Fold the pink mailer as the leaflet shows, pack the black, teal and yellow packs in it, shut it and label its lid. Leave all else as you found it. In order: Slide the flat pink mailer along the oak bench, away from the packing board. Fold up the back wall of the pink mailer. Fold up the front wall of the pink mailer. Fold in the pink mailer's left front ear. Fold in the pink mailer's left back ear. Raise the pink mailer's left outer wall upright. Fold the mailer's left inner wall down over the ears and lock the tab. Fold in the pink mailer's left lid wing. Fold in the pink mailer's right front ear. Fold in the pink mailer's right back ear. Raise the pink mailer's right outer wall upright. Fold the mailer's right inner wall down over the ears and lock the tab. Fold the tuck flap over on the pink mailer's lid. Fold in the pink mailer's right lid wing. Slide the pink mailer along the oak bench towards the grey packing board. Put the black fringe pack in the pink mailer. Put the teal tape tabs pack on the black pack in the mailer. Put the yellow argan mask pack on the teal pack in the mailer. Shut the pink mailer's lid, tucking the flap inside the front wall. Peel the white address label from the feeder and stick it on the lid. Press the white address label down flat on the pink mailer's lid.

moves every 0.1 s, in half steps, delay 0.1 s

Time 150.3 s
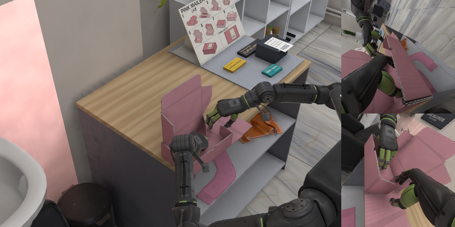C541 R539784552461592508410464476051t515513624i524579626m506579625r490540566l479539560e653759565 L514791521477592532428506431078t508498624i522405625m506404625r491459565l479461559e511774423

R462498496507492495500
R485500501m500502501
R498502502500500500500
hold
hold
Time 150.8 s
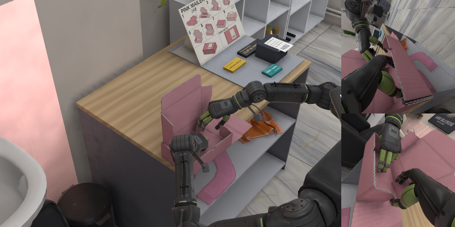C541 R532783551463592511410468469052t515513624i524580626m506581626r490540566l479539560e644758565 L514791521477592532428506431078t508497624i522405625m506404625r491459565l479461559e511774423

hold
R495502503
R493504503
Rm500500499
Rm500499499
hold
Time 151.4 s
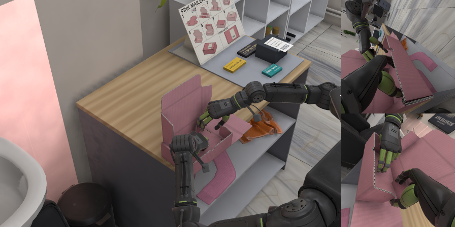C541 R532784551463592511410468470052t515513624i524580626m507581625r490540566l479539560e644758565 L514791521477592532428506431078t508497624i522405625m506404625r491459565l479461559e511774423

Rm499500500
R512498511498502500500
R545488528497506503500
R572482547499504506500
R580482556509496506500e592482508
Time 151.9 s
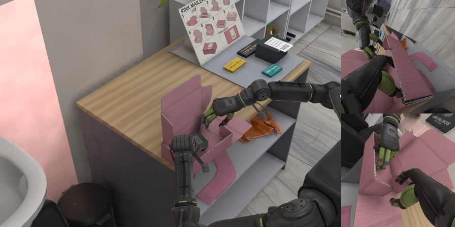C541 R539782555462592511410466472052t515513624i524580626m506581625r490540566l479539560e649758565 L514791521477592532428506431078t508497624i522405625m506404625r491459565l479461559e511774423

R573486551520488504500m501500500e581478504
R563492532527484506500
R556500514530482505500
R554504508530482505500
R551506501530484505500
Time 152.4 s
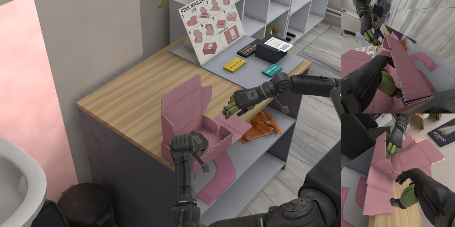C541 R557779565454585525417469454052t515513624i524580626m507581625r490540566l479539560e670754566 L514791521477592532428506431078t508498624i522405625m506404625r491459565l479461559e511774423

R551510493530486503500
R551512483532488503500
R551516474534490501500
R550518468534492501500
R549518466532492503500
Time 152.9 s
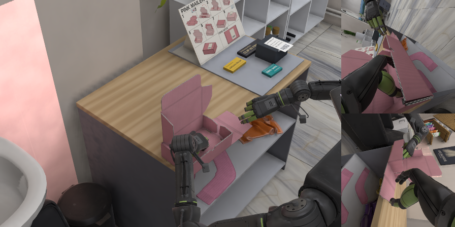C541 R572781561448573544424484437052t515513624i524580626m507581625r490540566l479539560e687751562 L514791521477592532428506431078t508498624i522405625m506404625r491459565l479461559e511774423

R543528471532492503500
R531548480534492503500
R517552487528492504500
R505530495514494503500
R498508500
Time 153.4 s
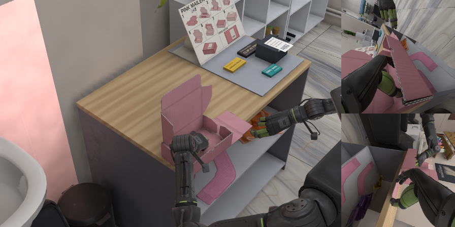C541 R581791555441556558430500429052t515513624i524580626m507581625r490540566l479539560e698751556 L514791521477592532428506431078t508498624i522405625m506404625r491459565l479461559e511774423

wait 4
R496500501
hold
hold
R496500501
hold
Re501514496
Re504524493
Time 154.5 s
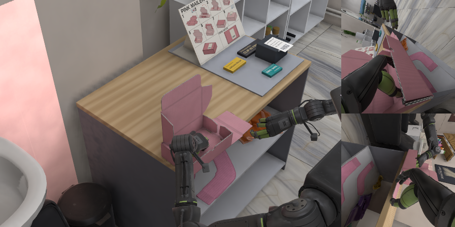C541 R581790555441556558430500429052t515513624i524580626m507581625r490540566l479539560e698751556 L514791521477592532428506431078t508498624i522405625m506404625r491459565l479461559e511774423

Re504528491
Re502528490
Re503530488
Re503532488
Re503536486
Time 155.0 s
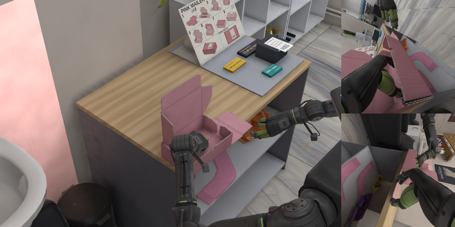C541 R581790555441556558430500429052t515513624i524580626m507581625r490540566l479539560e699758554 L514791521477592532428506431078t508498624i522405625m506404625r491459565l479461559e511774423

Re500540484
Re498542481
Re496548479
Re495554476
R497500503e490558471
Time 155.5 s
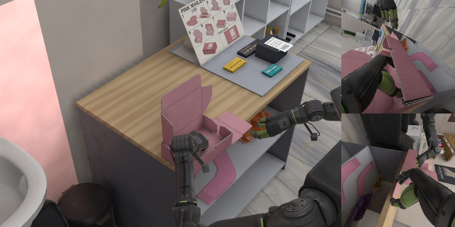C541 R581791555441556558430500429052t515513624i524580626m507581625r490540566l479539560e698772548 L514791521477592532428506431078t508498624i522405625m506404625r491459565l479461559e511774423

R497506503e491558467
R497528503504502501500e499544469
R492546507505502503500e503530476
R477540520503500503500e488522491
R464522533502498502500e472514508
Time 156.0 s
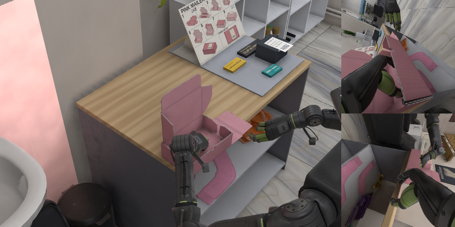C541 R580797556440554560430500429052t515513624i524580626m507581625r490540566l479539560e698782541 L514791521477592532428506431078t508498624i522405625m506404625r491459565l479461559e511774423

R459504538498494502500e465502521
R463490537493490503500
R476470527489482506500
R487460520484474507500
R489458514480472508500m499499501
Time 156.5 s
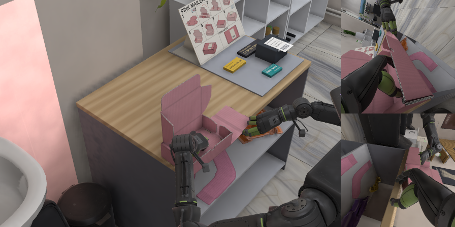C541 R572795564433554550438494422052t515513624i524580626m508581625r490540566l479539560e690781547 L514791521476592532428506431078t508498624i521405625m506404625r491459565l479461559e511774423

R486462507476474507500m498500501
R483468504474474505500m498500500
R481470502472474504500 L497530495
R482472500472476504500
R480474498471476502500m499501500
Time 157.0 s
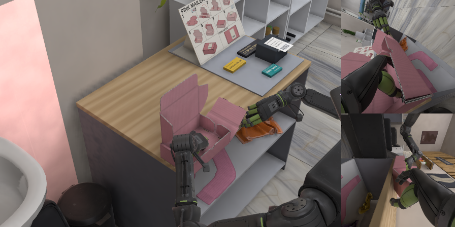C541 R569786564421558519459472413051t515513624i524580626m506579625r490540566l479539560e682780551 L514791521476592532429506430080t507499624i520404625m506404625r491459565l479461559e511774423

R479474493471478500500
R476474487470480495500m499502500
R475476482469484493500
R473478484467486491500
R467480484468490487500
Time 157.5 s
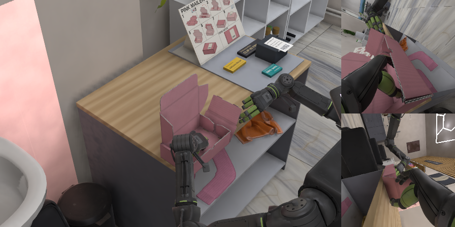C541 R563779560421560487474449418051t515513624i524580626m505580625r490540566l479539560e668781554 L514791521476592532429506430080t507499624i520404625m506404625r491459565l479461559e511774423

R460480485471494483500
R452484485472496479500
R448488486474498478500m501502501
R445492482478500479500e449484507
R449496481483500482500e456486505
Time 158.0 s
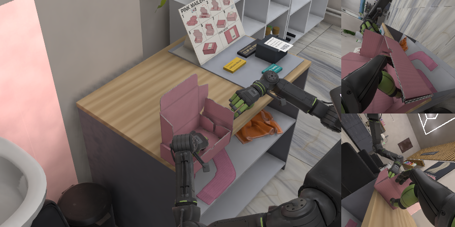C541 R553775556433566466468434433052t515513624i524580626m506581626r490540566l479539560e653779556 L514791521476592532429506430080t507499624i520404625m506404625r491459565l479461559e511774423

R468498487492500490500
hold
R496500499500502500500i500503499m500499499
hold
hold
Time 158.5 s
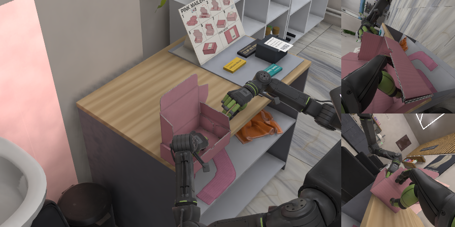C541 R547775553437568462463432437051t515513624i524578625m506581625r490540566l479539560e647777557 L514791521476592532429506430080t507499624i520404625m506404625r491459565l479461559e511774423

Ri499504500
R494500499500500498500t500507500i500494501m500493500
R484500497498496491500t500512500i500489501m500488500
R473502494497494485500t500512500i500489500m500488500
R471500492500496484500t500504500i500499500m500498500r500500499
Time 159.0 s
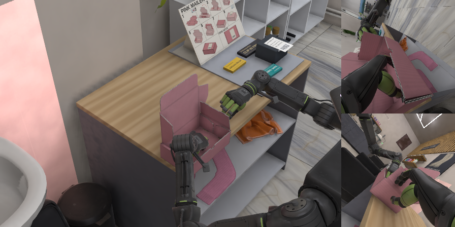C541 R546775553441570461462432437034t515521625i524570625m506571625r490540566l479539560e645776557 L514791521476592532429506430080t507499624i520404625m506404625r491459565l479461559e511774423

R475500492504498482500t501517496i499494499m500493498r500500497l500501498
R480500489508500483500t503530490i498489497m499488496l501500497
R481502485512502482500t504536484i498485495m499484494r500500497l501500497
R485502486512504482500t502521490i499490497m499489496r500500497l501500498
R487502487512504484500t498479507i502511504m501512506r500500502l500500502
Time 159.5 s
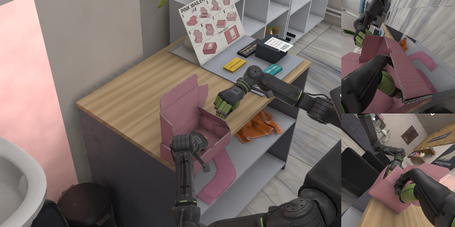C541 R542774551452580464453442433000t516549617i522555621m506554620r490540563l479539557e638770559 L514791521476592532429506430080t507499624i520404625m506404625r491459565l479461559e511774423

R485502484512502484500m501517507r500500502l500500502
R485504484512502484500t499480506m501519507r500500503
R485504482512502484500t500492501i502515504m501517505l500500502
R485508482512502482500i502516504m501515505
R487518485511502480500i502514503l500500501
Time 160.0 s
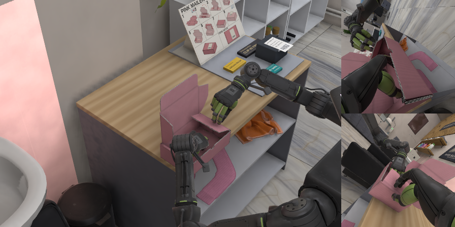C541 R540774549465590475443458429027t515527624i523563624m507574627r490540565l479539559e635764561 L514791521476592532429506430080t507499624i520404625m506404625r491459565l479461559e511774423

R490526490511502480500i501511502m500497499
R493526494515502481500m499491497
R495524497520502486500t500500501i500502501e493480505
R495522497523502499500i500496500m499493498
R496524501526502512500t500506499i499493498l500500499
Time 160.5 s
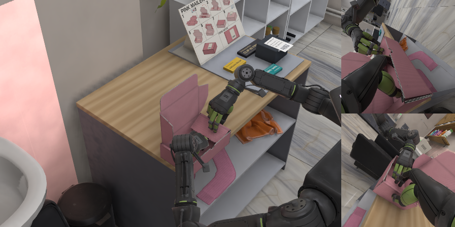C541 R539779547477596487438475426031t515526624i524574627m506571626r490540566l479539560e632760561 L514791521476592532429505430079t507498624i520403625m506404625r491459565l479461559e511774423

R497524503526502520500i499493498m500496499r500500499l500500498
R497522503526502522500r500500498
R495524503526504520500l500500498
R494524501526502520500t500506499i499495499m500498499r499501498
R494524501526502520500t500507498i499495499m500497499r499501498l500501498
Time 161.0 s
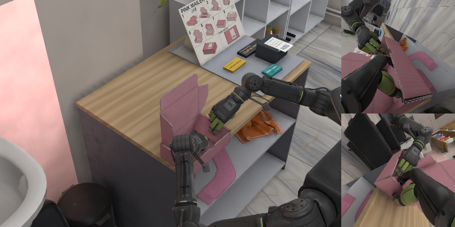C541 R538784548458590513440483422024t515529624i524568625m506566624r490540563l478539557e641764562 L514791521476592532429506430079t507499624i520404625m506404625r491459565l479461559e511774423

R496522501524502520500t500508498i500495499
Rt501509498m500497500r500500499
R498506502t501510498i500495500r500500499
R496502501t501511497i499495499m500497499
R498500502t501512497i499494499m500496498
R498498502t501513496i499492498m500494498l501500499
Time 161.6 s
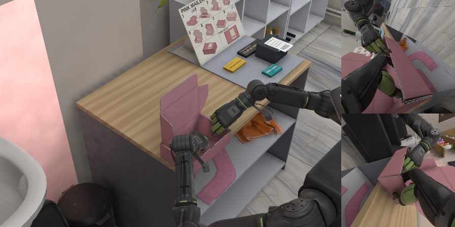C541 R538786549451584523440487421018t515531623i524566625m506563624r490541561l478540556e645766562 L514791521476592532429506430080t507499624i520404625m506404625r491459565l479461559e511774423

Rt501514496r500501499
R498496502t501515496i499491498m499493498
R498494502502500502500t501517495m499493497
R498492502t501518494i499490497m499492496r500500499
R499492504t501519493i499489497m500491496l500500499
R499490504500500500500t501520493i498488497r500500499
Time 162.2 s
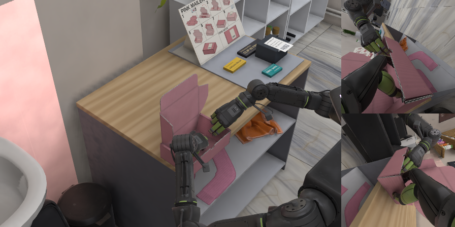C541 R538785549450584523441487421017t516532624i524566625m506562624r490541560l479540555e645766562 L514791521476592532429506430080t507499624i520404625m506404625r491459565l479461559e511774423

Rt500521492i498487496m500490496
R500490502
Rt500523491i498485495m499488495r500501499l500501499
hold
Rt500525490m499487494r500501499
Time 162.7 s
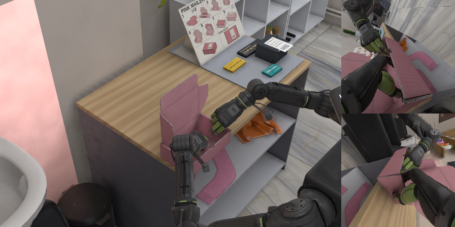C541 R538785549451584523441487421016t516533624i524565625m507562624r490542559l478540554e645766562 L514791521476592532429505430079t507498624i520403625m506404625r491459565l479461559e511774423

Rt500527489i497484495m499486494r500500499
hold
Rt501528488i497483495r500500499
Rt501529487i498483494m499485493l500500499
Rt501530486i498482494m499484492
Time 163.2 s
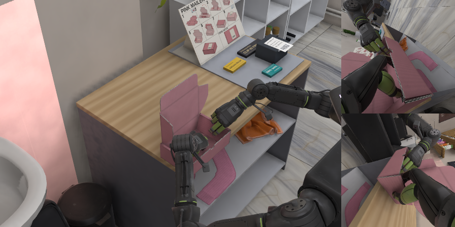C541 R538785549451584523441487421015t516533624i524565626m506562624r490542558l478541553e645766562 L514791521476592532429505430079t507498624i520404625m506404625r491459565l479461559e511774423

Rt501531486r500501499
Rt501532485m499484492
Rt501533484i496482493
Rt501535483i496482493m499482491r500500499l501501499
hold
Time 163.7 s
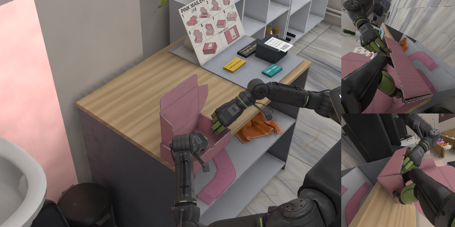C541 R538785550451584523441487421010t516535623i524561625m506559623r490543557l478541552e645766562 L514791521476592532429506430080t507499624i520404625m506404625r491459565l479461559e511774423

Rt502533483i498489496
Rt501524490i499493498m501489495
Rt500507498i500498500m501497499
Rt500499500i500501500m500501500
Rt500497499i500503499m500503499
Rt499495500i500506500m500506500r500500501l500499501
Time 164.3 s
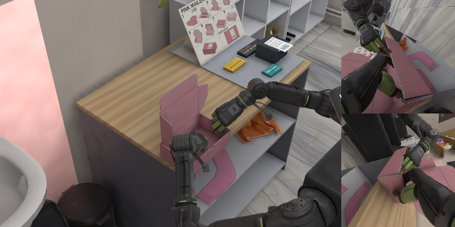C541 R538784550450583523441487421008t516535624i523557624m504557623r490543556l479542551e645766562 L514791521476592532429506430080t507499624i520404625m506404625r491459565l479461559e511774423

Rt499492500i500510501m501509502r500498503l501498503
Rt499491500i501507501m501507502r500498506l501497503
Rt500495500i501504501m501505501l500499505
Ri500502501m501502501r500500504l500499503
Rt500500501m501502501r499500503
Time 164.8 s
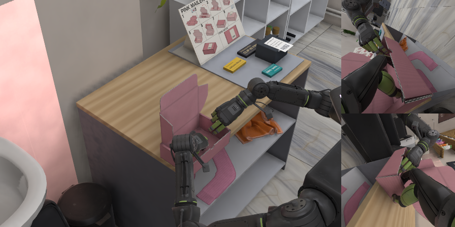C541 R538784550450584523441487421026t515525624i524567625m505567624r490541562l479539555e645766562 L514791521476592532429506430080t507499624i520404625m506404625r491459565l479461559e511774423

R498504500l500500502
R495512497r500500502l500500502
R493518494t500506500i500495500m500495500r500499502l500500503
R495512497
Rt500506500i500495500m500495500r500500501
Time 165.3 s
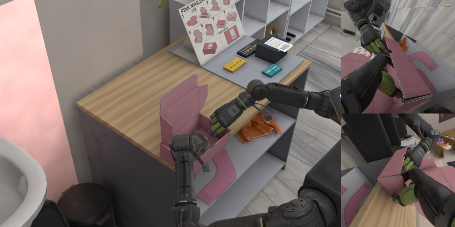C541 R537786549450584523441487421023t515528625i523566626m506566625r490540565l478539559e645767562 L514791521476592532429506430080t507499624i520404625m506404625r491459565l479461559e511774423

R500500502t501500500i500495500m500495500
R500498502t500499500i500495500m500495500
Ri500494500m500495500
R500496502i500494500m500495500
R500494502i500494500m500495500
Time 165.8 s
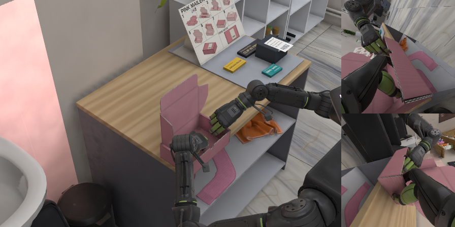C541 R538786549450584523441487421016t515528625i523559626m506559625r490540566l478539560e645767562 L514791521476592532429506430080t507499624i520404625m506404625r491459565l479461559e511774423

R500494502i500494500m500495500
R500494502m500495500
Rt501513497i499495498m500496498r500500499l501500499
R499496504t502526491i497489494m499491493r500500497l501500497
R499494504t504536483i495483490m499485489
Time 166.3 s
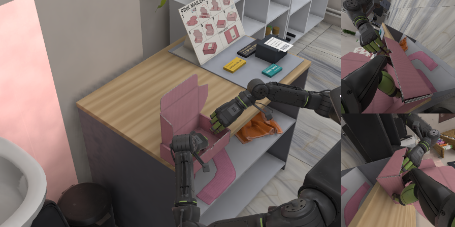C541 R538785549450584523441487421008t515530624i524553626m506553626r490540566l479539560e645766562 L514791521476592532429506430080t507499624i520403625m506404625r491459565l479461559e511774423

Rt504535483i495481490m499483489r500500497l501500497
Ri493480490m499482489r500500497l501500497
Rm500483490
R500494500r500500497l500500498
R500494500498500498500t502524490i495485493m498487493
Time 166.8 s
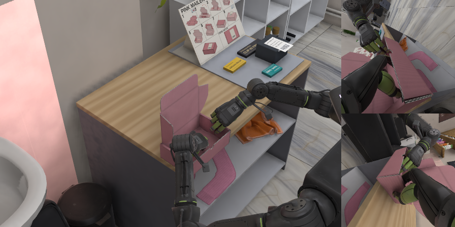C541 R538785550451584523441487421003t516535623i525553625m507553625r490540561l479539555e645766562 L514791521476592532428506430080t507499624i520404625m506404625r491459565l479461559e511774423

R500494498492500488500t500507498i499496498m498496498r500500501l500500501
R500492498486500479500t500499500i501501500m500501500
R500492500483502476500t501497500i501503500m502503500
R500496498483502474500t500495500i500506500m501506500
R498500498483500474500t500490500i501514500m501513500r500500502l500500502 L497526495
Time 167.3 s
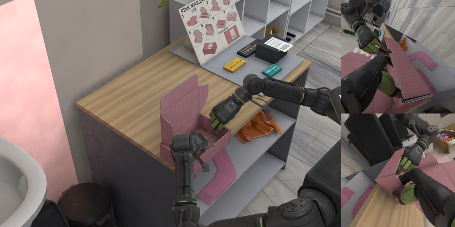C541 R538784549462591516438487422008t516532624i526555626m506556625r490540561l479539556e640763562 L514791521476592532428506430080t507499624i520404625m506404625r491459565l479461559e511774423

R498502498483500474500t499494500i499513499 L497522495
R498500500483502474500t499498501i498507500m500507500r500500502 L499520496
R498502500487502477500i498501500m500501500r500500502l500500502e468478495 L499516496
R498508500493500486500r500500502 L499512496
R500516500r500500502 L499510496
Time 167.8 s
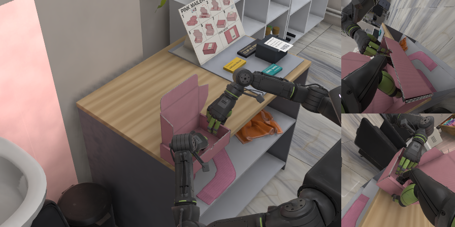C541 R539784549484599501435491425028t515526625i524568625m506568625r490540564l479539558e630758561 L513791521476592531428505430080t508498624i521403625m506404625r491459565l479461559e511774423

R502522498
R502530498
R502536500
R504540501r499500504
Rr499499506
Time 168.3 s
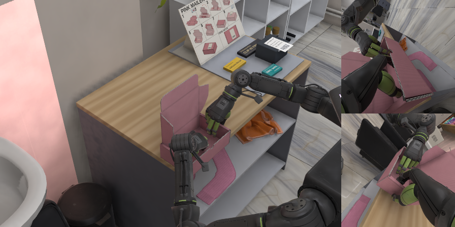C541 R538786548484599501435490424026t515526625i524568625m506567625r490540561l478539559e630758560 L513791521476592531428505431080t508499624i522403625m506404625r491459565l479461559e511774423

R506538501r500500508
Rr500500509l501500501
Rr500500510
R508528502t500493500i500506500m500507500r500500511
R509490504498500500500t500482500i500518500m500519500r500499510
R509448506501500506500t500478500i500521500m500522500r500500510
